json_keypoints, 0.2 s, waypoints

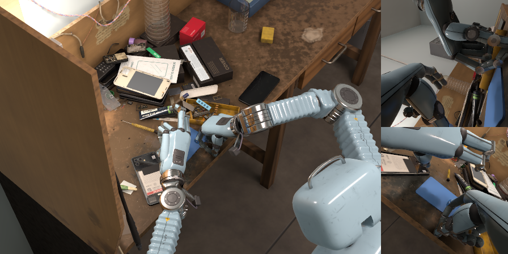R 652 -116 774, -22 0 -97, 97 3 -22, 0, tips 23 80 126, 24 93 125, 5 62 78, -10 58 73, -21 58 67. L 757 -40 844, 79 -21 -57, -22 77 -60, 108, tips 14 -29 126, 25 -155 128, 6 -155 127, -9 -63 72, -21 -61 62. Camera 79 683 2145, 39 -47 -79, -77 -64 0
{"right": {"points": [678.7, -116.4, 890.5, 642.1, -116.7, 775.8, 661.6, -116.0, 771.3], "thumb": [23.4, 80.4, 126.2], "index": [23.6, 93.2, 124.7], "middle": [5.3, 62.0, 78.5], "ring": [-9.8, 58.1, 72.6], "little": [-20.6, 57.7, 66.8]}, "left": {"points": [662.3, -14.1, 913.1, 742.9, 9.9, 806.2, 771.7, -88.9, 882.4], "thumb": [14.3, -28.9, 126.1], "index": [24.6, -155.2, 127.8], "middle": [6.2, -155.2, 127.0], "ring": [-9.3, -62.8, 71.6], "little": [-20.7, -61.0, 62.4]}}

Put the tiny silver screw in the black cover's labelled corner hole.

{"right": {"points": [678.2, -116.2, 892.0, 641.6, -116.5, 777.3, 661.1, -115.9, 772.8], "thumb": [23.5, 81.8, 125.7], "index": [23.3, 91.0, 124.7], "middle": [5.4, 61.7, 79.2], "ring": [-10.2, 58.0, 73.1], "little": [-19.2, 57.6, 66.9]}, "left": {"points": [662.3, -14.2, 913.1, 742.9, 9.8, 806.2, 771.7, -89.0, 882.4], "thumb": [14.1, -28.6, 126.0], "ring": [-9.6, -63.0, 71.2], "little": [-19.9, -61.1, 62.3]}}
